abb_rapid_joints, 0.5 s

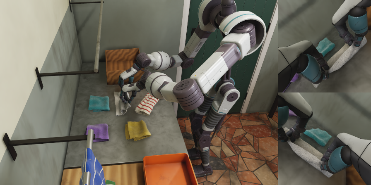R joints 19 18 -25 111 6 -71 22, 636 -93 867, 13 2 -99, 98 16 13, 0, tips 20 48 154, 27 68 156, 6 66 154. L joints 78 41 -106 111 15 -56 86, 629 55 869, 15 -3 -99, -96 25 -15, 1, tips 20 -44 153, 30 -65 155, 6 -66 154. Torso joints 566. Base. Camera 666 1351 1913, -7 -79 -60, -100 10 -1
T_ROB_R: MoveAbsJ [19.2,18.1,-25.0,110.6,6.4,-70.8,22.1], vmax, fine, tool0;
T_ROB_R: g_MoveTo 0.0;
T_ROB_R: Set_thumb [19.9,47.7,154.1];
T_ROB_R: Set_index [27.3,67.7,155.5];
T_ROB_R: Set_middle [6.1,66.1,154.4];
T_ROB_L: MoveAbsJ [77.7,41.2,-105.7,110.8,14.7,-56.2,85.5], vmax, fine, tool0;
T_ROB_L: g_MoveTo 1.3;
T_ROB_L: Set_thumb [19.5,-43.7,153.4];
T_ROB_L: Set_index [30.3,-65.3,154.7];
T_ROB_L: Set_middle [6.4,-65.6,154.1];
Set_torso [565.9];
Set_base [0.0,0.0,0.0];

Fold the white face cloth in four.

T_ROB_R: MoveAbsJ [23.2,18.4,-24.4,110.5,9.2,-72.1,20.2], vmax, fine, tool0;
T_ROB_R: g_MoveTo 0.4;
T_ROB_R: Set_thumb [24.0,75.4,144.0];
T_ROB_R: Set_index [28.5,47.7,147.5];
T_ROB_R: Set_middle [6.6,58.7,151.0];
T_ROB_L: MoveAbsJ [81.6,40.4,-104.6,109.5,19.7,-56.4,83.5], vmax, fine, tool0;
T_ROB_L: g_MoveTo 0.0;
T_ROB_L: Set_thumb [23.5,-69.4,144.0];
T_ROB_L: Set_index [29.3,-48.9,147.4];
T_ROB_L: Set_middle [6.8,-57.8,150.3];
Set_base [0.2,0.0,0.0];
